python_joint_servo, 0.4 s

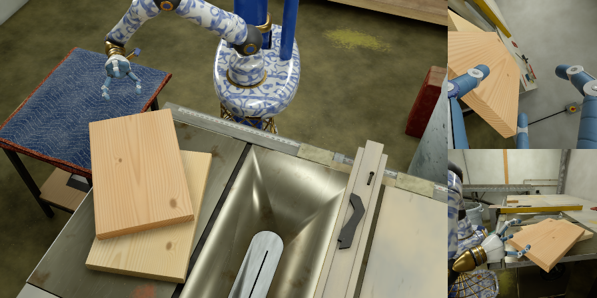R joints 75 45 -16 97 -95 -109 97, 324 -410 1036, 95 32 1, 28 -83 49, 104, tips 0 -60 147, 52 30 146, -52 30 147. Torso joints 489. Camera 1386 58 2110, -61 -7 -79, -9 100 -2
arm.servo_j([1.312, 0.793, -0.279, 1.694, -1.663, -1.894, 1.693])
arm.gripper.move(0.104)
arm.move_thumb(0.000, -0.060, 0.147)
arm.move_index(0.052, 0.030, 0.146)
arm.move_middle(-0.052, 0.030, 0.147)
torso.move(0.489)

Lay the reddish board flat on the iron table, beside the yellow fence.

arm.servo_j([1.360, 0.821, -0.211, 1.688, -1.694, -1.854, 1.664])
arm.gripper.move(0.103)
arm.move_middle(-0.052, 0.029, 0.146)
torso.move(0.490)
